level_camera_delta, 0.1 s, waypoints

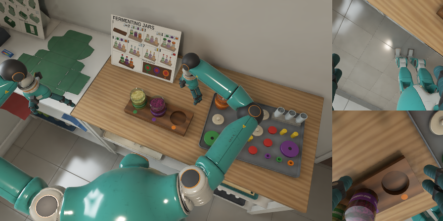R 52 919 561, 0 100 0, 59 0 -81, 100, tips 0 -59 145, 12 58 147, -12 58 147. L -504 747 416, 0 100 0, 99 0 12, 126, tips 0 75 145, 12 -74 147, -12 -74 147. Base. Camera 1088, -6 89 46, 100 7 0

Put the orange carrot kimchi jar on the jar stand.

R574496508500500499501t500500500i500500500m500500500 L500500500500500500500 B500500500
